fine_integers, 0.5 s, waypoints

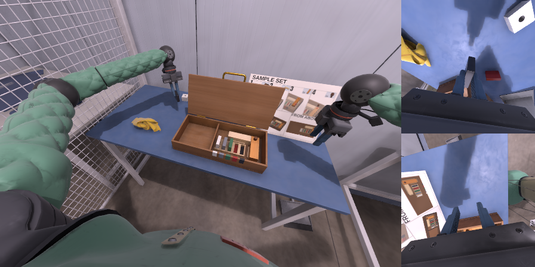R 566 -364 180, 0 0 -100, -99 11 0, 40. L 832 312 139, -26 -21 -94, 60 -80 1, 15. Base. Head 12 48. Camera 141 15 589, 65 14 -74, 20 -98 0
56610,-36372,17988,20901,-23420,10,4013,83172,31202,13888,28349,9435,-4824,1488,0,0,0,2017,8302

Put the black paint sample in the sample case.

56619,-36370,17953,20898,-23418,6,4013,67627,26011,13838,29653,6031,-5191,0,2,-1,-3,2024,8296
